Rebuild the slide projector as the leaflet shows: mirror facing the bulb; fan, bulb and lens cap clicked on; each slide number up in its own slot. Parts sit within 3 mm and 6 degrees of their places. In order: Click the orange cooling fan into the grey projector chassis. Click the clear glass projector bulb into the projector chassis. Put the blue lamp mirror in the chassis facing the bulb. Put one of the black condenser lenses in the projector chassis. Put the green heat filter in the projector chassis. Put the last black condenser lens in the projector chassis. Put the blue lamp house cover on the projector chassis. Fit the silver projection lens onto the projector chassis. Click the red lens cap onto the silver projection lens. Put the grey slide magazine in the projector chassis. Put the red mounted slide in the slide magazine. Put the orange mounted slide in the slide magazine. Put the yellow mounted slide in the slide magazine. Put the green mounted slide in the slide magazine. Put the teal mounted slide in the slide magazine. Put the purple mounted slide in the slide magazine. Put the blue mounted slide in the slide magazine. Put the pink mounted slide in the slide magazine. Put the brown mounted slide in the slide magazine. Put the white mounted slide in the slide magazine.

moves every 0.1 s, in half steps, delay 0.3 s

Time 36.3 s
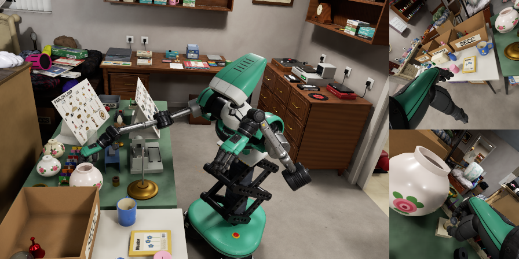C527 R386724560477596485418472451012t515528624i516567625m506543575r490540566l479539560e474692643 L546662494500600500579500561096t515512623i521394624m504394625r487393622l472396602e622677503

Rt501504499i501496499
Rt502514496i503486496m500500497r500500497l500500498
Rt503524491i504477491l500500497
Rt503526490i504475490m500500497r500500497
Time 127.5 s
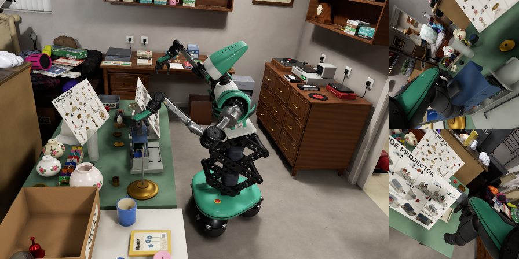C527 R461661770500600499401500486040t515509624i515584625m507544574r490540566l478539559e528667824 L447693598504596474598501519047t515496624i515413625m506455563r490458556l478458551e539683585

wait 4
L501508502
L500520503497500500500
L498526501
L498524501
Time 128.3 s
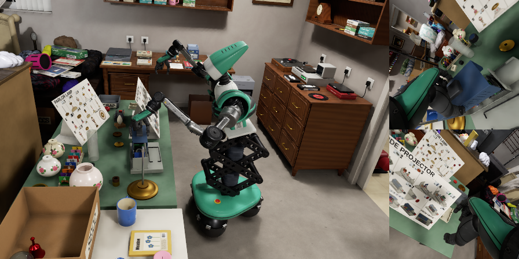C527 R461661770500600500401500486040t515509624i515584625m507544574r490540566l478539559e528667824 L447693598505596474598501519047t515496624i515413625m506455563r490458556l478458551e539684585

L500528500e512502496
L502532499
L500538500502500499500
L498546501502500496500
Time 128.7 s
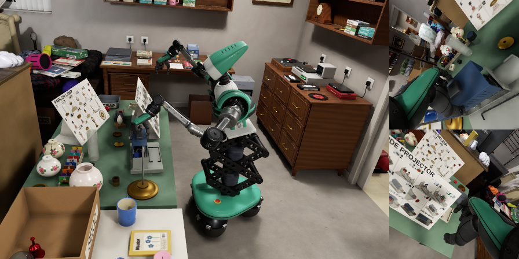C527 R461661770500600500401500486040t515509624i515584625m507544574r490540566l478539559e528667824 L447699598505596473598500519047t515496624i515413625m506455563r490458556l478458551e540685585

L497544500501500494500
L500538500501500494500
L500528500501500494500
L500520500
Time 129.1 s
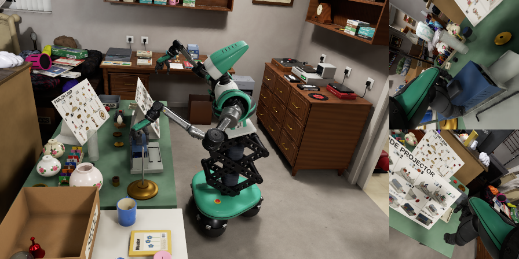C527 R461661770500600500401500486040t515509624i515584625m507544574r490540566l478539559e528667824 L446709598507596473598498519047t515496624i515413625m506455563r490458556l478458551e542687585

L500512500
L500504500
L497500500
L494500499
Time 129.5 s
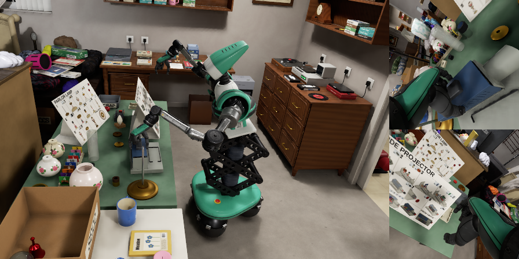C527 R461661770500600500401500486040t515509624i515584625m507544574r490540566l478539559e528667824 L446714598510596474598495519047t515496624i515413625m506455563r490458556l478458551e542689586

L497502500499500506500
L503504500499500508500
L506504501499500508500
L506504501499500506500
